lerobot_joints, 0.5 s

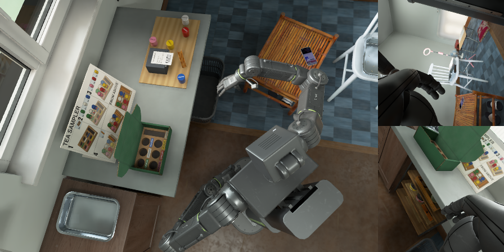R joints 44 60 -37 118 87 -73 -17, 453 -197 931, 0 0 -100, 45 89 0, 81, tips 13 -10 103, 18 89 104, 3 90 105, -11 90 102, -24 88 86. L joints 7 61 -76 130 89 -14 -110, 176 32 735, 35 -56 -75, 48 79 -37, 55, tips 12 -5 105, 20 -73 105, 5 -73 105, -9 -34 55, -18 -33 50. Torso joints 667. Base. Camera 103 218 2095, 29 -12 -95, -65 -75 -10
{"right_j1.pos": 43.8, "right_j2.pos": 60.1, "right_j3.pos": -37.4, "right_j4.pos": 118.1, "right_j5.pos": 86.6, "right_j6.pos": -73.1, "right_j7.pos": -17.3, "right_grip.pos": 100, "right_thumb_x.pos": 12.6, "right_thumb_y.pos": -10.4, "right_thumb_z.pos": 103.3, "right_index_x.pos": 17.7, "right_index_y.pos": 89.1, "right_index_z.pos": 104.2, "right_middle_x.pos": 3.3, "right_middle_y.pos": 89.7, "right_middle_z.pos": 105.3, "right_ring_x.pos": -10.5, "right_ring_y.pos": 90.0, "right_ring_z.pos": 102.2, "right_little_x.pos": -23.6, "right_little_y.pos": 87.9, "right_little_z.pos": 85.7, "left_j1.pos": 6.5, "left_j2.pos": 60.5, "left_j3.pos": -75.5, "left_j4.pos": 130.1, "left_j5.pos": 89.4, "left_j6.pos": -14.5, "left_j7.pos": -110.5, "left_grip.pos": 69, "left_thumb_x.pos": 12.4, "left_thumb_y.pos": -5.3, "left_thumb_z.pos": 104.6, "left_index_x.pos": 20.0, "left_index_y.pos": -73.2, "left_index_z.pos": 105.2, "left_middle_x.pos": 5.3, "left_middle_y.pos": -73.4, "left_middle_z.pos": 104.9, "left_ring_x.pos": -8.7, "left_ring_y.pos": -34.2, "left_ring_z.pos": 55.2, "left_little_x.pos": -17.6, "left_little_y.pos": -32.9, "left_little_z.pos": 50.3, "t1.pos": 667.0, "forward.pos": 0.0, "left.pos": 0.0, "turn_left.pos": 0.0}

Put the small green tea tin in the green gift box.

{"right_j1.pos": 43.9, "right_j2.pos": 60.1, "right_j3.pos": -37.4, "right_j4.pos": 118.0, "right_j5.pos": 86.5, "right_j6.pos": -73.1, "right_j7.pos": -17.3, "right_grip.pos": 100, "right_thumb_x.pos": 12.5, "right_thumb_y.pos": -10.3, "right_thumb_z.pos": 103.3, "right_index_x.pos": 17.8, "right_index_y.pos": 89.0, "right_index_z.pos": 104.3, "right_middle_x.pos": 3.3, "right_middle_y.pos": 89.6, "right_middle_z.pos": 105.3, "right_ring_x.pos": -10.6, "right_ring_y.pos": 89.9, "right_ring_z.pos": 102.2, "right_little_x.pos": -23.6, "right_little_y.pos": 87.8, "right_little_z.pos": 85.8, "left_j1.pos": -1.4, "left_j2.pos": 49.1, "left_j3.pos": -81.3, "left_j4.pos": 112.5, "left_j5.pos": 80.1, "left_j6.pos": -9.7, "left_j7.pos": -133.7, "left_grip.pos": 69, "left_thumb_x.pos": 12.5, "left_thumb_y.pos": -5.6, "left_thumb_z.pos": 104.6, "left_index_x.pos": 19.9, "left_index_y.pos": -72.8, "left_index_z.pos": 105.2, "left_middle_x.pos": 5.3, "left_middle_y.pos": -73.1, "left_middle_z.pos": 104.9, "left_ring_x.pos": -8.7, "left_ring_y.pos": -34.2, "left_ring_z.pos": 54.7, "left_little_x.pos": -17.3, "left_little_y.pos": -32.9, "left_little_z.pos": 50.5, "t1.pos": 667.0, "forward.pos": 0.1, "left.pos": -0.2, "turn_left.pos": 0.0}
